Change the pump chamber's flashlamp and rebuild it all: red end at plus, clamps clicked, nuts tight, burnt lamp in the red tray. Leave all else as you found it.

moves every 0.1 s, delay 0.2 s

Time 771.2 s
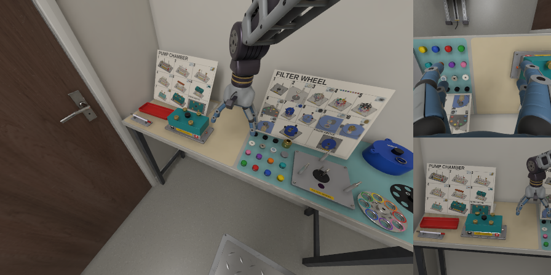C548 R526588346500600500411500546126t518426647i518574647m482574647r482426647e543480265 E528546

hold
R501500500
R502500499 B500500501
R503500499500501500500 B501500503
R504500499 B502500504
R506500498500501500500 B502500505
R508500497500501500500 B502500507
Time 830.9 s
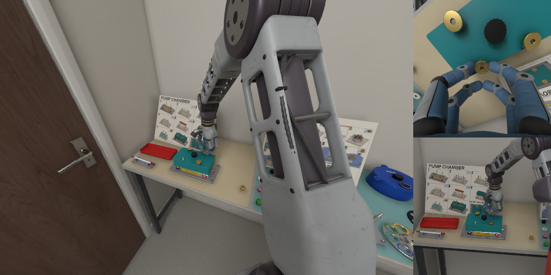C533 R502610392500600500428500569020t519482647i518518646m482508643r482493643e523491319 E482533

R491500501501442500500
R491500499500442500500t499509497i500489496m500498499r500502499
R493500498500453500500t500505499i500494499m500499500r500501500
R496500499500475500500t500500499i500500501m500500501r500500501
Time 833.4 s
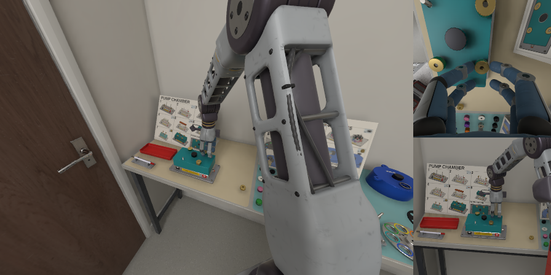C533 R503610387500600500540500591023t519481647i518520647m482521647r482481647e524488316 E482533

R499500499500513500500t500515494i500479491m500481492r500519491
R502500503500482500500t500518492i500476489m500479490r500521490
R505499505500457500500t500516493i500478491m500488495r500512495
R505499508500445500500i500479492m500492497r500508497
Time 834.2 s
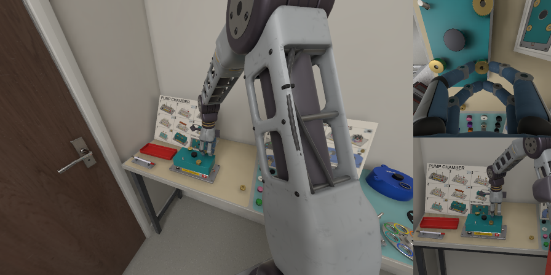C533 R503610387500600500534500594019t519483647i518518646m482507642r482495642e524489317 E482533

R496500508500441500500t499508497i500491497m500502501r500497501
R494500507500441500500t499506498i500493498m500504502r500496502
R492500506500442500500t500505498i500494498m500505501r500495501
R492500504500442500500i500495499m500505502r500495502
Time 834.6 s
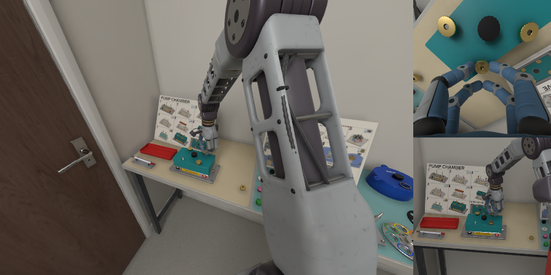C533 R503610391500600500449500586020t519482647i518518647m482508643r482494643e524490319 E482533

R491500502500441500500m500503501r500497501
R491500500500441500500t500508497i500491497m500498499r500502499
R492500498500443500500t500509497i500489496m500495498r500506498
R494500498500460500500t500503499i500495499m500498499r500502499
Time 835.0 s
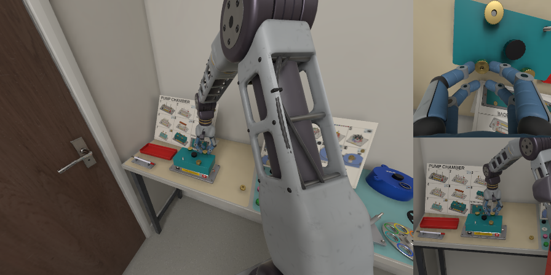C533 R499610393500600500400500504021t519482647i518519647m482513645r482488645e522492320 E482533

R497500498500481500500t500499500i500501500m500502501r500498501
R499500499500494500500t500499500m500504501r500495501
Rt500499500i500501500m500504501
Rt500499500i500501500m500503501r500497501
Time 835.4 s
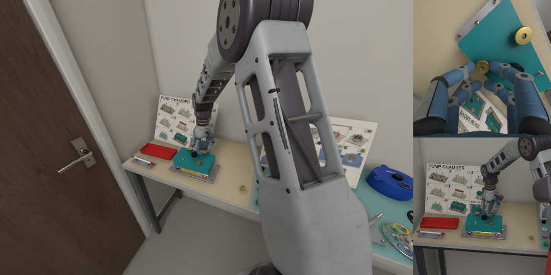C533 R497610393500600500415500448022t519481647i518519647m482510644r482491644e521492320 E482533

Rt500497500i500503500m500504501r500497501
Rt500495500i500505500m500507501r500493501
Rt499497500i500503500m500507501r500492501
R501500501500506500500i500501500r500493501
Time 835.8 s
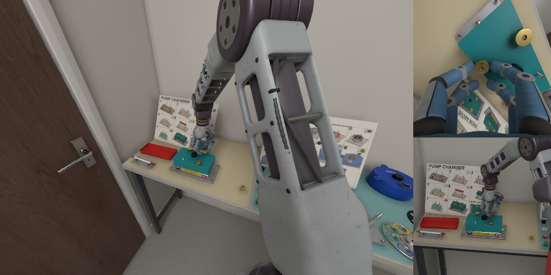C533 R497610393500600500415500447027t519478647i518522647m482516646r482486645e521492320 E482533

R504500502500527500500t500501499m500503500
R507500502500548500500m500502500r500497500
R509500501500558500500
R509500499500559500500r500499500
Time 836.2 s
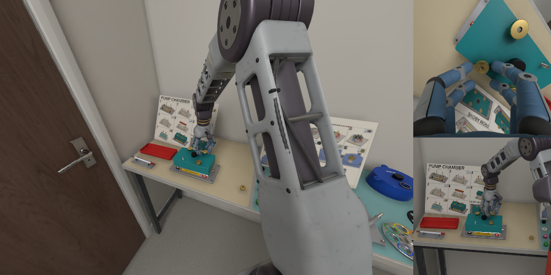C533 R498610393500600500404500472031t519477647i518524647m482522646r482479646e521492320 E482533

R509500497500559500500
R508500496500560500500
R507500494500560500500
R505500493501559500500
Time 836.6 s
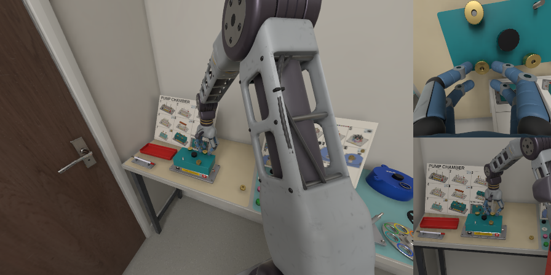C533 R502610392500600500418500557031t519477646i518524647m482522646r482477646e523491320 E482533

R503500492500559500500
R501500491500559500500t500501500i500497499m500498500r500502500
R499500491500560500500t500504500i500494499m500495500r500505500
R497499491500560500500
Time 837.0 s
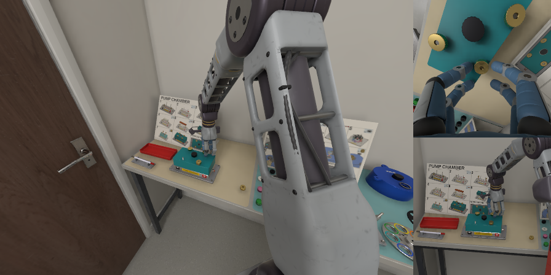C533 R503610389500600500492500600031t519477646i518524647m482522646r482477646e524490318 E482533

R495500492500559501500t500504500i500496500m500495500r500505500
R495500494500553500500t500502500i500501500m500499500r500501500
R497500497500531500500t500505498i500490497m500491497r500509497
R500500500500504500500t500512496i500481493m500483493r500517493
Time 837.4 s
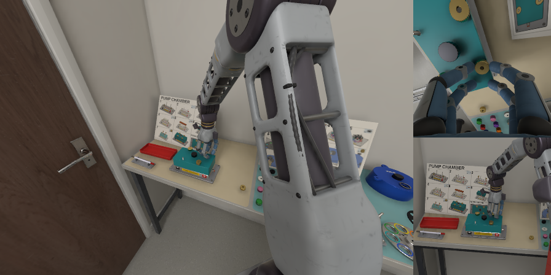C533 R502610386500600500565500576023t519481646i518519646m482518646r482482646e524488315 E482533

R503500503500474500500t500516493i500475489m500478490r500522490
R505500506500452500500i500477490m500485493r500515493
R505500507500443500500t499517493i500475489m500487494r500513494
R503499508500442500500
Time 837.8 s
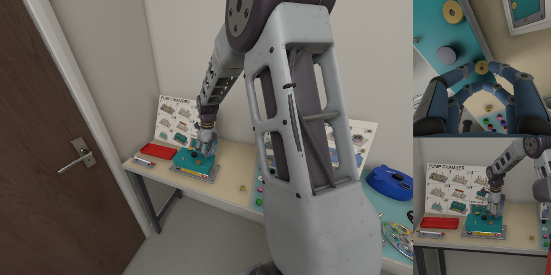C533 R502610386500600500565500576019t519482646i518517646m482505642r482494642e524488315 E482533

R501499509500441500500
R499500509500441500500m500488494
R498500508500442500500
R496499508500442500500
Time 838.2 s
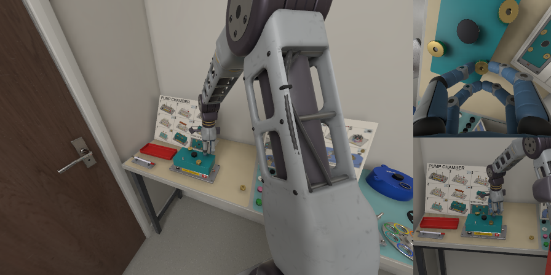C533 R503610390500600500483500599019t518482646i518517646m482505642r482494642e524489317 E482533

R494500507500441500500
R493500505501441500500t500516494i500476490m500489495r500511495
R492499503501441500500
R492499502500441499500
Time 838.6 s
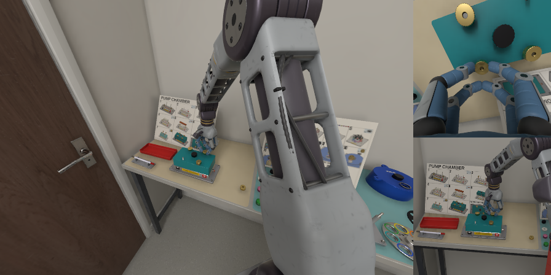C533 R502610392500600499420500560019t518482646i518517646m482505642r482494642e523491320 E482533

R491500500500442499500t500515494i500477490m500490495r500510495
R492500499500447500500t500510496i500484494m500493497r500507497
R495500499500466500500t500503499i500495499m500498499r500502499
R498500500500486500500t500499500i500499500m500501500r500499500
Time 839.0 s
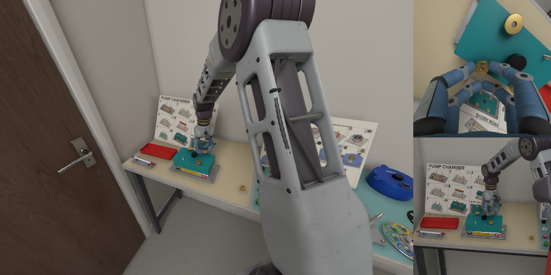C533 R497610393500600500406500467019t519482646i518518646m482505642r482494642e521492320 E482533

R500500500500496500500i500501500
Rt500499500m500501500
Rr500499500
Rt500497500i500502499m500503500r500497500
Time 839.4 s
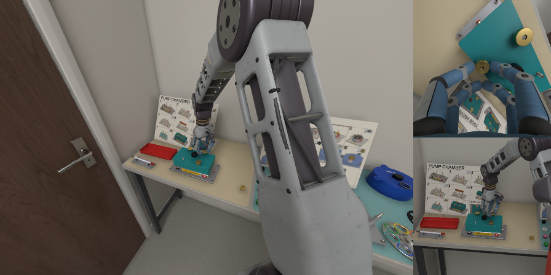C533 R497610393500600500415500447023t519481646i518520647m482507643r482493643e521492320 E482533

Rt500496500i500504499m500504500r500496500
R501500500500509500500t500497500m500503500
R504500501500532500500t500499500i500502500m500506501r500494501
R507500502500551500500i500500501m500509503r500491503
R509500501500558500500m500510503r500491503
R509500499500559501500r500493502
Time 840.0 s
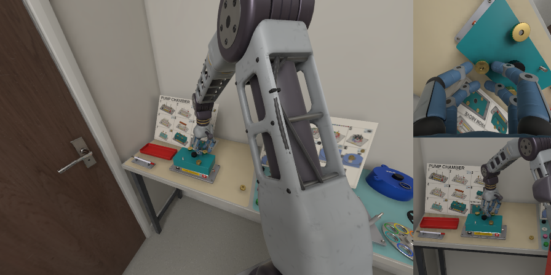C533 R497610393500600500406500466031t519477646i518524646m482512643r482488643e521492320 E482533

R509500497500559501500m500505501r500496501
R508500495500559500500r500497501
R506500494500559500500
R504500493500559500500
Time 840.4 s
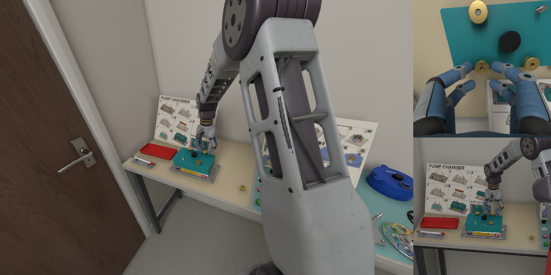C533 R501610393500600500409500541031t519477647i518523647m482521646r482479646e523491320 E482533

R502500492500559500500
R501500491500559500500
R499500491500559500500
R497500492500559500500t500503500i500496500m500498500r500503500
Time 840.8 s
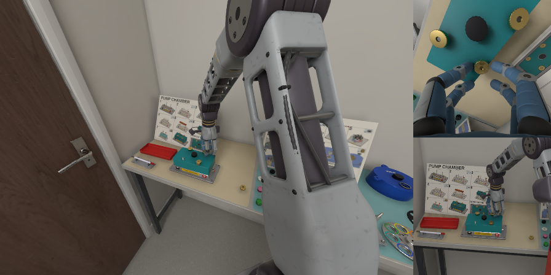C533 R503610390500600500474500597030t519477647i518523647m482523646r482477647e524489317 E482533

R495500492500559500500t500505500i500494500m500496500r500505500
R494500493500559500500i500494500r500505500
R493500495500559500500t500504500i500496500m500496500r500505500
R493500497500550500500t500502499i500496498r500503499
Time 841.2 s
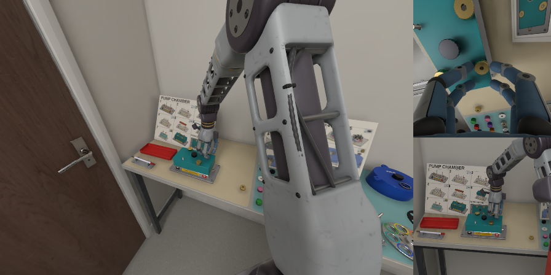C533 R502610386500600500558500581027t519479646i518521647m482522646r482479647e524488315 E482533

R496500499500527500500t500509497i500487495m500489497r500511496
R500500501500498500500t500515494i500478490m500482492r500519491
R505500502500468500500t500517492i500474488m500480490r500520490
R507499504500448500500t500518492i500473488m500485493r500515493
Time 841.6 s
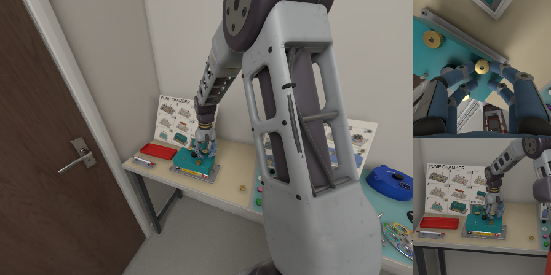C533 R500610384500600500598500518022t519481647i518519647m482517646r482484646e523488315 E482533

R507499505500441500500t499517493i500474489m500489495r500511495
R506499507500441500500t499518493
R505499508500441500500t500517493
R503500508500441500500i500476490m500490496r500510496
